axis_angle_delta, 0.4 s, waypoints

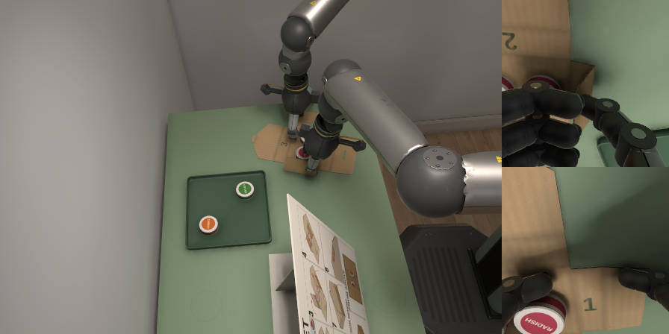R 570 -239 5, -6 1 -100, -28 -96 1, 52, tips 0 -36 131, 23 103 129, 0 34 133, -23 101 131. L 550 -77 53, 17 -9 -98, 29 96 -4, 0, tips 0 0 145, 23 -11 108, 0 -11 108, -23 -11 108. Camera 642 549 955, 5 -57 -82, -100 0 -6

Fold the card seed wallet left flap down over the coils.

right position: -0.1 0.1 -0.6; rotation: 0.04 0.99 -0.09 0.3; gripper: 5.2; thumb: 0.0 0.0 0.1; index: 0.0 0.0 0.0; middle: 0.0 0.0 0.2; ring: 0.0 0.2 -0.2
left position: 0.7 1.8 -2.7; rotation: -0.88 0.44 -0.17 9.5; thumb: 0.0 0.0 0.0; index: 0.0 0.0 0.1; middle: 0.0 0.0 0.0; ring: 0.0 0.0 0.1
